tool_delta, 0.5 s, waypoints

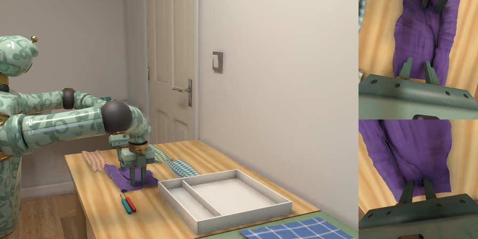R -152 507 1287, -4 100 7, 92 1 39, 26. L -210 490 1434, 16 92 -37, -92 0 -40, 32. Base. Camera 521, 0 21 98, 100 1 0

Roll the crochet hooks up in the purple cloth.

R500500500500501500494 L499500500 B500500500
